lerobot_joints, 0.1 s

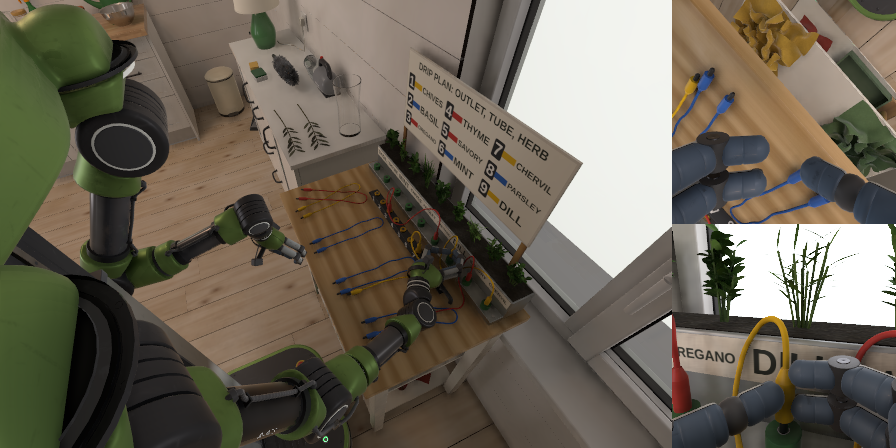R joints -21 15 54 114 -38 -37, 688 59 828, 97 26 2, 25 -96 11, 3, tips 0 -9 127, 12 11 131, -12 11 131. L joints -1 -40 143 -18 -102 -50, 270 223 843, 44 -21 -87, -53 73 -44, 18, tips 0 18 129, 12 -17 131, -12 -17 131. Torso joints 600. Base. Camera 242 -325 1608, 18 62 -77, 92 -38 -9
{"right_j1.pos": -20.6, "right_j2.pos": 14.7, "right_j3.pos": 54.2, "right_j4.pos": 113.9, "right_j5.pos": -37.8, "right_j6.pos": -37.1, "right_grip.pos": 2, "right_thumb_x.pos": 0.0, "right_thumb_y.pos": -8.7, "right_thumb_z.pos": 127.2, "right_index_x.pos": 11.5, "right_index_y.pos": 11.5, "right_index_z.pos": 131.2, "right_middle_x.pos": -11.5, "right_middle_y.pos": 10.7, "right_middle_z.pos": 131.1, "left_j1.pos": -1.0, "left_j2.pos": -40.4, "left_j3.pos": 142.9, "left_j4.pos": -18.2, "left_j5.pos": -102.1, "left_j6.pos": -49.5, "left_grip.pos": 15, "left_thumb_x.pos": 0.0, "left_thumb_y.pos": 18.3, "left_thumb_z.pos": 129.4, "left_index_x.pos": 11.5, "left_index_y.pos": -17.1, "left_index_z.pos": 130.9, "left_middle_x.pos": -11.5, "left_middle_y.pos": -17.3, "left_middle_z.pos": 131.1, "t1.pos": 599.7, "forward.pos": 0.0, "left.pos": 0.0, "turn_left.pos": 0.0}

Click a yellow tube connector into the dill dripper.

{"right_j1.pos": -20.6, "right_j2.pos": 15.4, "right_j3.pos": 52.2, "right_j4.pos": 115.3, "right_j5.pos": -38.3, "right_j6.pos": -38.9, "right_grip.pos": 0, "right_thumb_x.pos": 0.0, "right_thumb_y.pos": 3.3, "right_thumb_z.pos": 119.2, "right_index_x.pos": 11.5, "right_index_y.pos": -0.5, "right_index_z.pos": 123.7, "right_middle_x.pos": -11.5, "right_middle_y.pos": -1.8, "right_middle_z.pos": 123.6, "left_j1.pos": -0.9, "left_j2.pos": -40.3, "left_j3.pos": 142.9, "left_j4.pos": -18.2, "left_j5.pos": -102.2, "left_j6.pos": -49.6, "left_grip.pos": 15, "left_thumb_x.pos": 0.0, "left_thumb_y.pos": 18.4, "left_thumb_z.pos": 129.9, "left_index_x.pos": 11.5, "left_index_y.pos": -17.4, "left_index_z.pos": 131.0, "left_middle_x.pos": -11.5, "left_middle_y.pos": -17.9, "left_middle_z.pos": 131.3, "t1.pos": 599.6, "forward.pos": 0.0, "left.pos": 0.0, "turn_left.pos": 0.0}
